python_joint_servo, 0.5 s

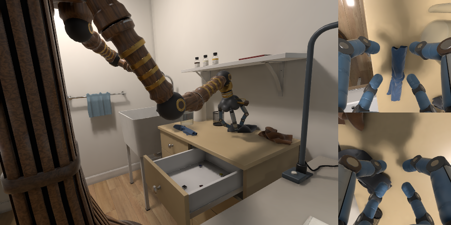R joints 2 26 -17 83 2 -90 -119, 797 -130 221, 31 -1 -95, -67 71 -23, 48, tips 0 -34 179, 34 0 179, 0 34 179, -34 0 179. L joints 60 80 -119 117 52 -64 -66, 602 279 253, 24 0 -97, 69 70 17, 80, tips 0 50 179, 50 0 179, 0 -50 179, -50 0 179. Torso joints 463. Base. Camera 0 -781 494, 48 86 -18, 86 -50 -7
right.servo_j([0.029, 0.457, -0.296, 1.449, 0.041, -1.577, -2.083])
right.gripper.move(0.048)
right.move_thumb(0.000, -0.034, 0.179)
right.move_index(0.034, 0.000, 0.179)
right.move_middle(0.000, 0.034, 0.179)
right.move_ring(-0.034, 0.000, 0.179)
left.servo_j([1.053, 1.399, -2.084, 2.048, 0.912, -1.115, -1.148])
left.gripper.move(0.080)
left.move_thumb(0.000, 0.050, 0.179)
left.move_index(0.050, 0.000, 0.179)
left.move_middle(0.000, -0.050, 0.179)
left.move_ring(-0.050, 0.000, 0.179)
torso.move(0.463)
base.move(0.000, 0.000, 0.000)

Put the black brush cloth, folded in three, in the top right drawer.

right.servo_j([-0.001, 0.539, -0.300, 1.280, 0.049, -1.468, -2.059])
right.gripper.move(0.049)
right.move_index(0.034, 0.000, 0.178)
right.move_ring(-0.034, 0.000, 0.178)
left.servo_j([1.054, 1.399, -2.084, 2.049, 0.912, -1.115, -1.148])
left.gripper.move(0.079)
left.move_thumb(0.000, 0.049, 0.179)
